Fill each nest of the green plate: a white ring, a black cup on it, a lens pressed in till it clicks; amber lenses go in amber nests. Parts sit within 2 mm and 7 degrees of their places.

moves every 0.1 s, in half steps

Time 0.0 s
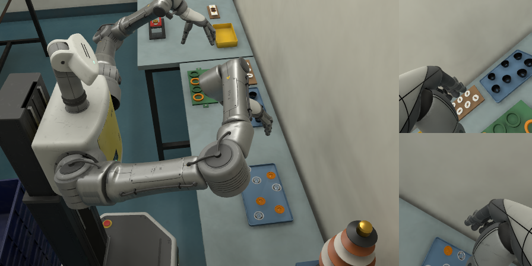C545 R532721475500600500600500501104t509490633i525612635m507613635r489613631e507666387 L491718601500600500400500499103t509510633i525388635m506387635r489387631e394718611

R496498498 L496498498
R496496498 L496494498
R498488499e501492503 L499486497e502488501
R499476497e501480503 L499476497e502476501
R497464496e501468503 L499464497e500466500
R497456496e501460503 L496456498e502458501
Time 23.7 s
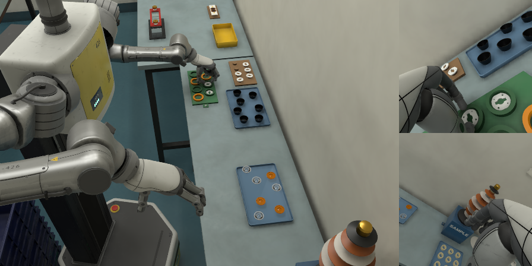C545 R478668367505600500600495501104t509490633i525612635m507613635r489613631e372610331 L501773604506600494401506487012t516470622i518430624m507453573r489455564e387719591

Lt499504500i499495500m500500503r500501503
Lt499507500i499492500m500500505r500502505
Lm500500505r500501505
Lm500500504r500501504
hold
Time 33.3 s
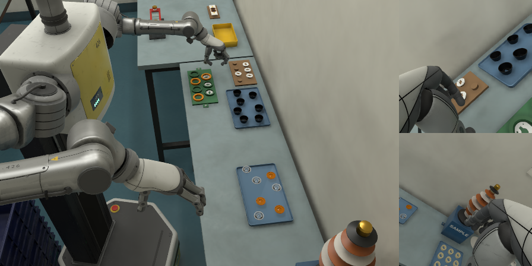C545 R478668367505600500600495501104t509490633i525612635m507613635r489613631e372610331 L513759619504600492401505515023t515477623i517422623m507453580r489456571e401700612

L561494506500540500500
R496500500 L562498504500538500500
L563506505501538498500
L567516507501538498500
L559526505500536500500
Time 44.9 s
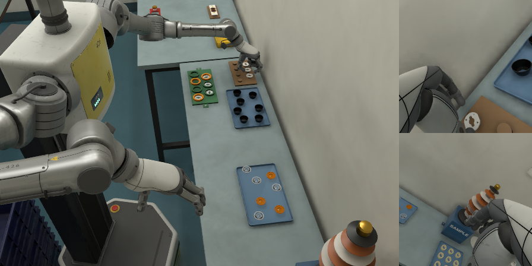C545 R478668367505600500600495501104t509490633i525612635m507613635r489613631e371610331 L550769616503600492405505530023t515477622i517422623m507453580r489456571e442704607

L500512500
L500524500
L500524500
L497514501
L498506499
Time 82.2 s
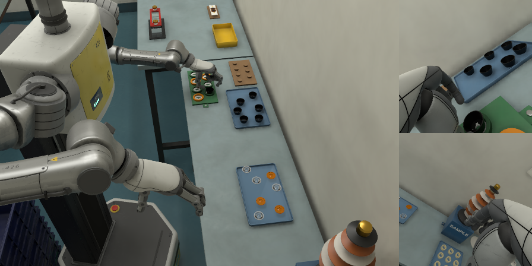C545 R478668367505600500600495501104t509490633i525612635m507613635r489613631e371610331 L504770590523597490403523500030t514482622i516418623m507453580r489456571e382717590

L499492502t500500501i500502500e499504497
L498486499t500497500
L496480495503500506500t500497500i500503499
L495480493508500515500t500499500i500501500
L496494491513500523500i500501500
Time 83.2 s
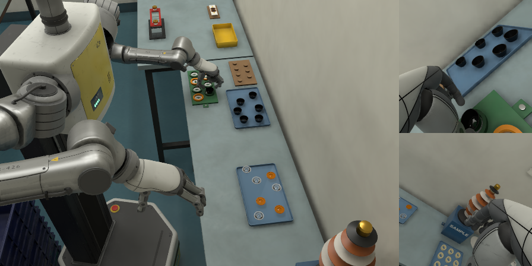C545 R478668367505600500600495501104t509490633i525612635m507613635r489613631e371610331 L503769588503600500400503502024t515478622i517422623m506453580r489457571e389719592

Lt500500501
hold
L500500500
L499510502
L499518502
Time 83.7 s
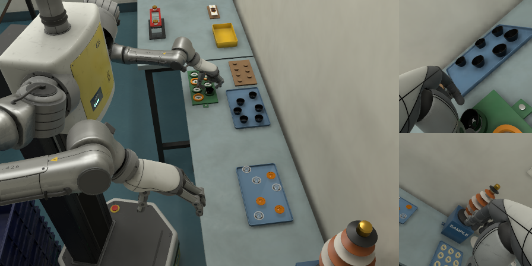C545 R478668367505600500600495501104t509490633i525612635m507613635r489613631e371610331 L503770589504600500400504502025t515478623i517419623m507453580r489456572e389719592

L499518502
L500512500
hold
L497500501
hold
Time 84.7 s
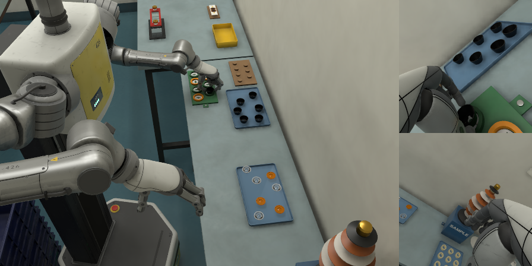C545 R478668367505600500600495501104t509490633i525612635m507613635r489613631e371610331 L503773589504600500400504502020t516475622i517423623m507453580r489456572e389720591

Lt500501500i499500500
Lt500498500i500503499m500500498r500500498
Lt500497499m500500496r500500497
Lt500496499i500504499r500500497
L497498501t500496499m500500496r500500497
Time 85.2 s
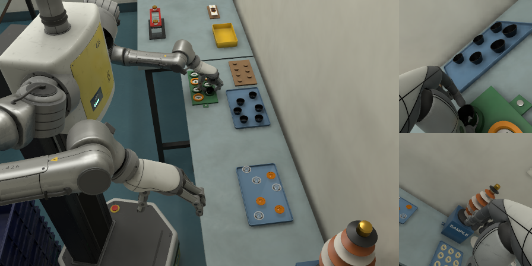C545 R478668367505600500600495501104t509490633i525612635m507613635r489613631e371610331 L503773589504600500400504502019t516475622i517424623m507453577r489456569e389720591

Lt500496500m500500497r500500497
L496498503t500496500m500500497r500500497
Lm500500497r500499497
L497500501t500497499i501504499m500499498
hold
hold
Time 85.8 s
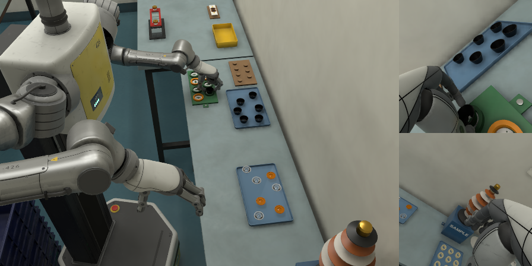C545 R478668367505600500600495501104t509490633i525612635m507613635r489613631e371610331 L503773589504600500400504502019t516474622i517424623m507452572r489455564e389720591

L497500501
hold
hold
hold
hold
L497500501
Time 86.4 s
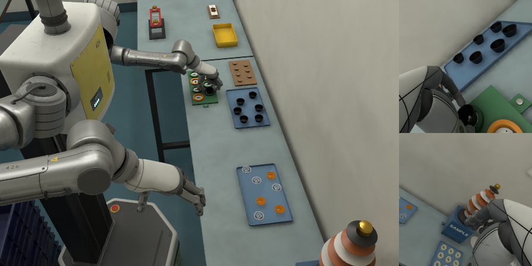C545 R478668367505600500600495501104t509490633i525612635m507613635r489613631e371610331 L503773589504600500400504502019t516474622i518424623m507452572r489455564e389720591

hold
hold
hold
hold
Lt500497500i500503499m500500499
Lt500499500i500501500
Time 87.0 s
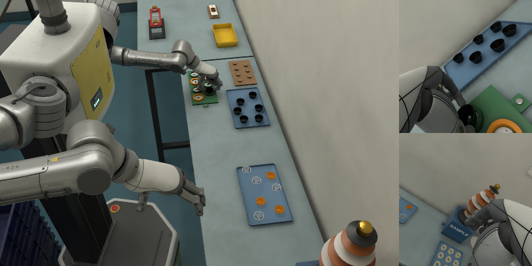C545 R478668367505600500600495501104t509490633i525612635m507613635r489613631e371610331 L502773589504600500400504502019t516474622i518424623m507452572r489455564e388720591

Lt500501500i500499500m500500501
Lm500500501
Lt500501500i500499500
Lt500501500i500499500
Lt500502500i500498500
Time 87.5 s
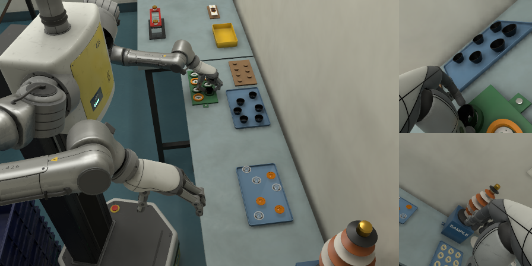C545 R478668367505600500600495501104t509490633i525612635m507613635r489613631e371610331 L502773589504600500400504502022t515476622i517423623m507452572r489455564e388720591

Lt499504500i499496500m500500501r500500501
Lt499504500i499496500m500501504r500501504
Lm500501506r500501505
Lr500501505
Lm500500504
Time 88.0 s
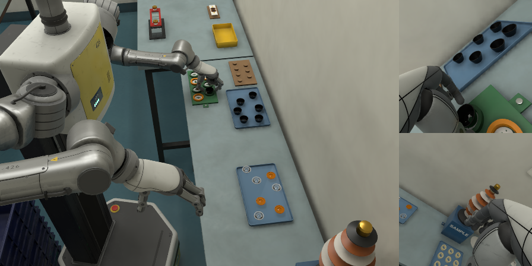C545 R478668367505600500600495501104t509490633i525612635m507613635r489613631e371610331 L502773589504600500400504502028t515480622i516418623m507453578r489456569e388720591

Lr500500502
L497494501
L497486501
L500472500
L501458498500502500500
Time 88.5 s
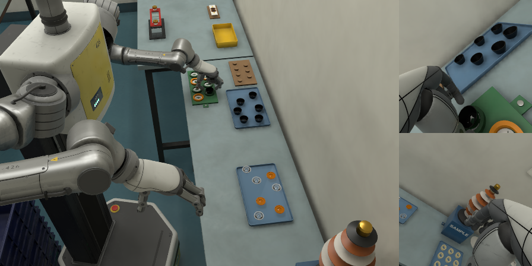C545 R478668367505600500600495501104t509490633i525612635m507613635r489613631e371610331 L503771589504600500400504502028t515480622i516418623m507453580r489456571e388719592

L515448490500504500500
L533444481500506500500
L557452470500508500500
L576466460500510500500
L588484450500512500500
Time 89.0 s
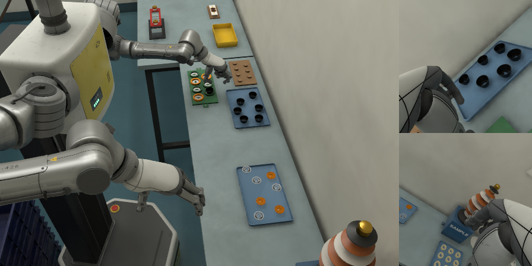C545 R478668367505600500600495501104t509490633i525612635m507613635r489613631e371610331 L514759583504600500400504508028t515480622i516418623m507453580r489456571e401718597

L589496448500512500500
L582510453498510499500
L571522461498508499500
L550532470499506497500
L530538482501506498500
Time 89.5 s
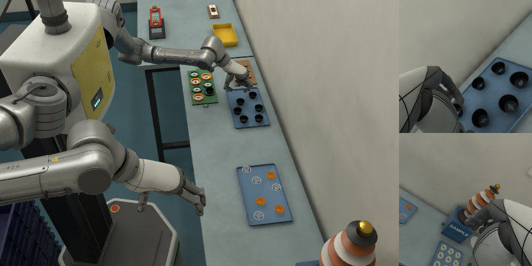C545 R478668367505600500600495501104t509490633i525612635m507613635r489613631e371610331 L534763571503600499401503516028t515480622i516418623m507453580r489456571e422722594

L512534491
L504524497
L498514499
L497506501
hold
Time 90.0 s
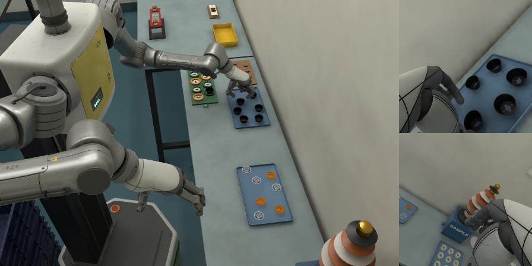C545 R478668367505600500600495501104t509490633i525612635m507613635r489613631e371610331 L536768570504600500402504518028t515480622i516418623m507453580r489456571e423724591

hold
L500516500
L502532501
L502532501
L499520502
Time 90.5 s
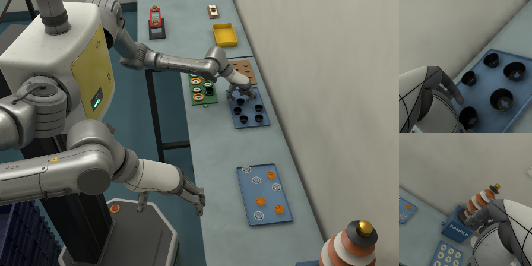C545 R478668367505600500600495501104t509490633i525612635m507613635r489613631e371610331 L536774570504600500402504518028t515480622i516418623m507453580r489456571e424725590

L499508502
hold
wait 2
Lt500497500i500503500
Lt501496500i501505500
hold
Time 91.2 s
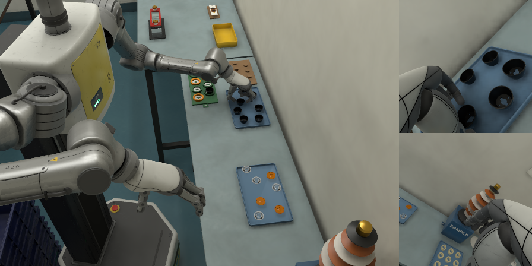C545 R478668367505600500600495501104t509490633i525612635m507613635r489613631e371610331 L536775570504600500402504518025t515478622i517421623m507453580r489456571e423726589

Lt501496500i501505500
Lt500496500i500504500
Li500504500
Lt499500500i500501500
Lt500497500i501503499m500500499r500500499
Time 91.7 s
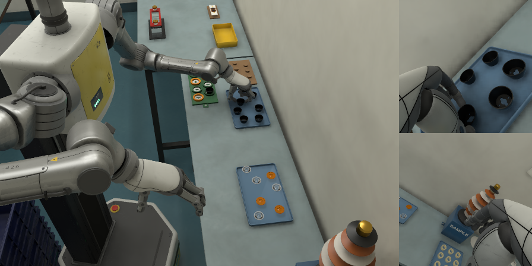C545 R478668367505600500600495501104t509490633i525612635m507613635r489613631e371610331 L536775570504600500402504518019t515475622i517425624m507453580r489456571e423726589

Lt500495499i501505498m500500496r500500497
Lt500495499
L497496501t500494499i500506499m500500496r500500497
L497490501t500494499m500500497r500500497
L497482501t500494499m500500497r500500497
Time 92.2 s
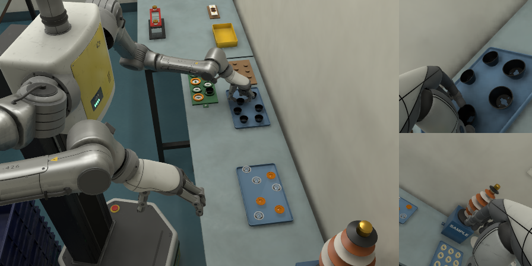C545 R478668367505600500600495501104t509490633i525612635m507613635r489613631e371610331 L536774570504600500402504518018t516474622i517426623m507453575r489456567e423725589

L498476499t500494499m500500497r500499497
L500478500
L499486502t500495499i501506498m500500497r500499497
hold
Lt500495499m500500497r500499497
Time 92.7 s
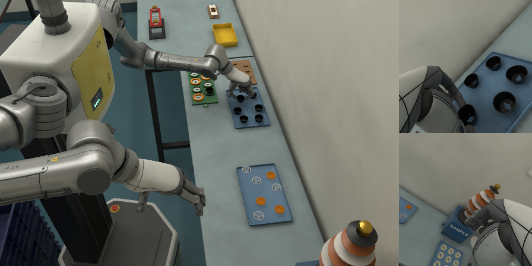C545 R478668367505600500600495501104t509490633i525612635m507613635r489613631e371610331 L536770570504600500402504518018t516474622i517426623m507453571r489455563e424724591

hold
L498496499t500495499m500499498r500499498
L498490499
L496478503
L492466507498498499500
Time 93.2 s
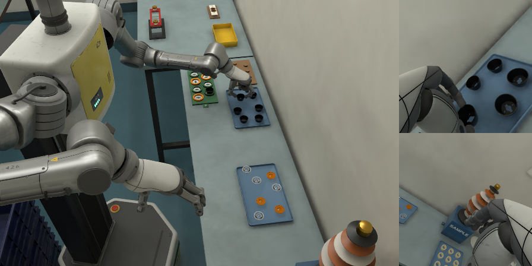C545 R478668367505600500600495501104t509490633i525612635m507613635r489613631e371610331 L536767570504600500402504517018t516474622i517426623m507452568r489454560e424724591

L481460519500496500500e485492510
L467456532500494500500e471488516
L451462544500492500500e453482524
L436472559500488500500
L426484569500486500500
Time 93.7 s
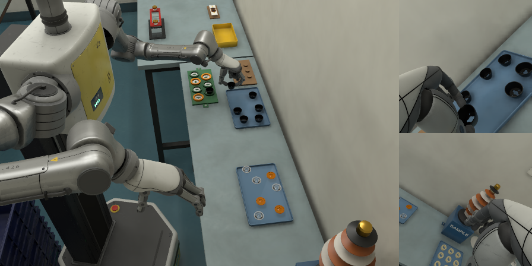C545 R478668367505600500600495501104t509490633i525612635m507613635r489613631e371610331 L524758581504600500401504510018t516474622i517426623m507452568r489454560e413720596

L422492574500486500500t500495499m500499500r500499500
L420500573500486500500t500495499
L422508572499486502500t500495499
L431518565499488502500t500495499
L442528553500490500500t500495499
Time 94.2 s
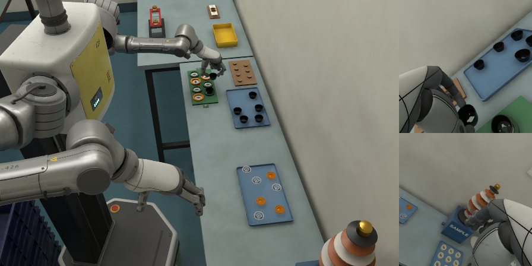C545 R478668367505600500600495501104t509490633i525612635m507613635r489613631e371610331 L505760599504600499400504498019t516474622i517426623m507451568r489453560e392714599

L457534538502492501500t500495499
L473540524502494501500t500495499
L487534511t500495499
L494526503t500495499
L497514501t500495499
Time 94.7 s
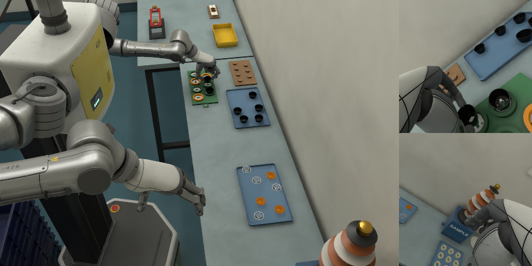C545 R478668367505600500600495501104t509490633i525612635m507613635r489613631e371610331 L501769603504600500400504495019t516474622i517426623m507451568r489453560e387714596

Lt500495499
Lt499495499
Lt499495499
Lt499495499
Lt499495499
L498502499t499495499
L500510500t499495499
L500520500t499495499
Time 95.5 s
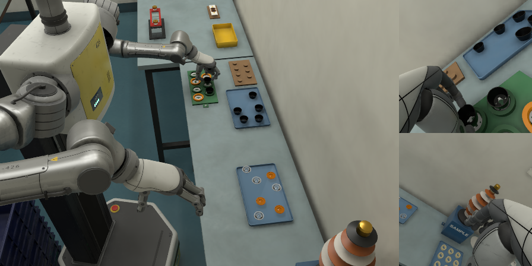C545 R478668367505600500600495501104t509490633i525612635m507613635r489613631e371610331 L501770603504600500400504495019t516474622i517426623m507451568r489453560e387715595

L500518500t499495499
L498512499t499495499
Lt499495499
Lt499495499
L499500502t499495499
Lt499495499
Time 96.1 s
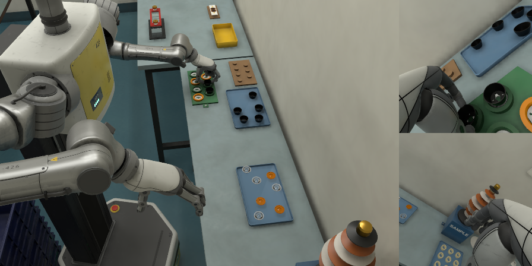C545 R478668367505600500600495501104t509490633i525612635m507613635r489613631e371610331 L501773603504600500400504495019t516474622i517426623m507451568r489453560e387716594

Lt500496499i501504499
Lt500499500i500501500
L498498499t500501500i500499500
hold
Lt500501500i500499500
Lt500501500i500499500
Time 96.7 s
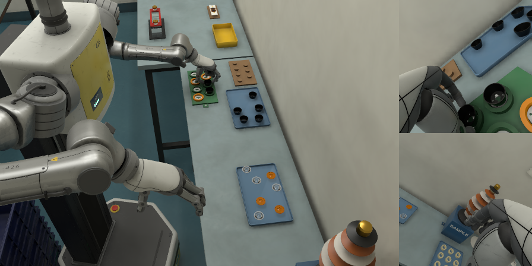C545 R478668367505600500600495501104t509490633i525612635m507613635r489613631e371610331 L501773603504600500400504495021t515476622i517425624m507451568r489453560e387716594

Lt499503500i499497500
Lt499506501i499493500m500501503r500501503
Lt499505500m500501506r500503506
Lt500503500m500500506r500503507
Lm500500507r500502507
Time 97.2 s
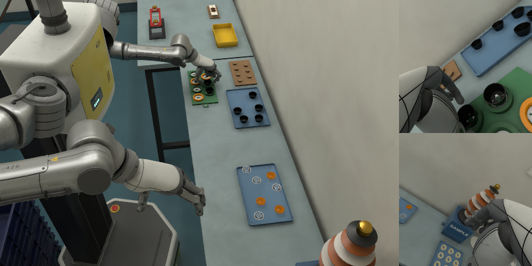C545 R478668367505600500600495501104t509490633i525612635m507613635r489613631e371610331 L501773603504600500400504495030t514481622i516418624m507452574r489456566e387716594

Lm500500506r500501505
Lm500501505r500500504
hold
hold
L497490501
L498480499
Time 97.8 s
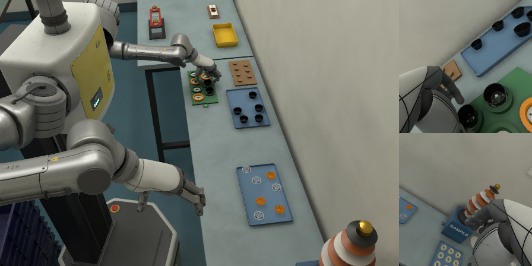C545 R478668367505600500600495501104t509490633i525612635m507613635r489613631e371610331 L501773603504600500400504495029t514481622i516418624m507453580r489456571e387716594

L502464496500502500500
L507452488500504500500
L521448466500508500500
L533454443500512500500
L545464422500518500500
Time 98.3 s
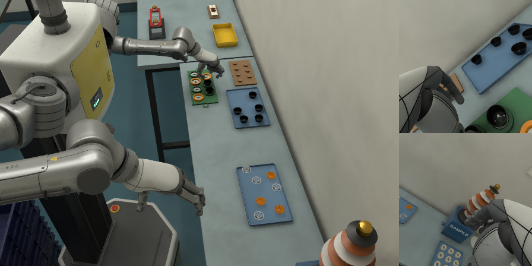C545 R478668367505600500600495501104t509490633i525612635m507613635r489613631e371610331 L505762596504600500400504500029t514481622i516417624m507453580r489456571e391714598

L552474408500522500500
L557484403498524499500e571522495
L558490402498524499500
L558496402498526499500
L557498403500526500500
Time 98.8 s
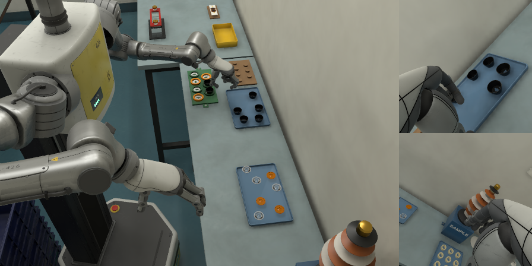C545 R478668367505600500600495501104t509490633i525612635m507613635r489613631e371610331 L520758571504600500402504521029t514481622i516417624m507453580r489456571e409719597

L557502403500526500500
L554508404498524499500
L550516411498520499500
L545522422498516499500
L534530441498512499500
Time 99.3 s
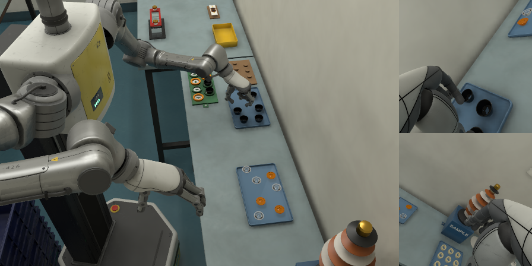C545 R478668367505600500600495501104t509490633i525612635m507613635r489613631e371610331 L534762548503600499408504540029t514481622i516417624m507453580r489456571e429724591

L522534460498508499500
L510530481498504499500
L501524494
hold
hold
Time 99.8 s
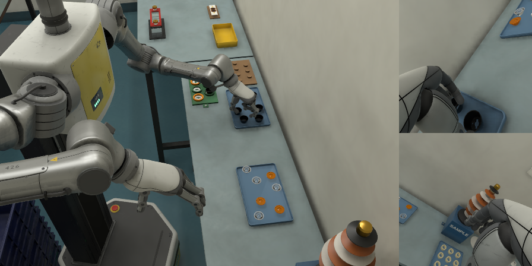C545 R478668367505600500600495501104t509490633i525612635m507613635r489613631e371610331 L537768542504600498410504543029t514481622i516417624m507453580r489456571e432726586

L499500502
hold
hold
L502506501
L502516501
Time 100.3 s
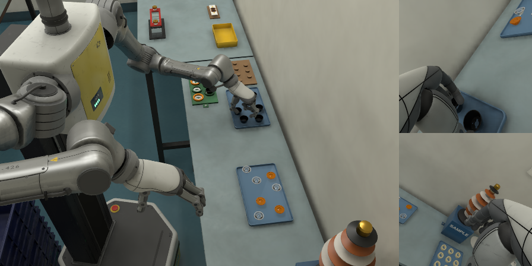C545 R478668367505600500600495501104t509490633i525612635m507613635r489613631e371610331 L537769542504600498410504543029t514481622i516417624m507453580r489456571e432727586

L502524501
L499526502
L499520502
L499514502
hold
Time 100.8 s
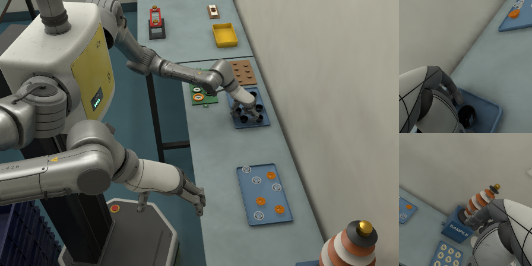C545 R478668367505600500600495501104t509490633i525612635m507613635r489613631e371610331 L538775542504600498410504543029t514481622i516417624m507453580r489456571e432728585

hold
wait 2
Lt500499500i500501500
Lt501495500i501505500
hold
Li501505500
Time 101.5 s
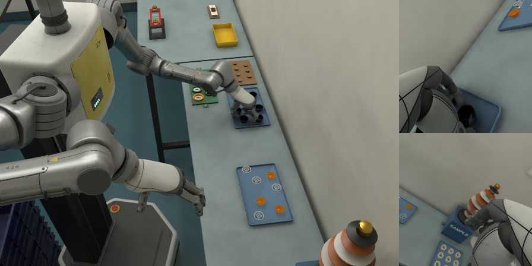C545 R478668367505600500600495501104t509490633i525612635m507613635r489613631e371610331 L538775542504600498410504543023t515477622i517422624m507453580r489456571e432728584

Lt500498500i500505500
Lt500497500i500505500
Lt500496500i500505500
Lt500499500i500501500
Lt500496499i501504498m500500499r500500498
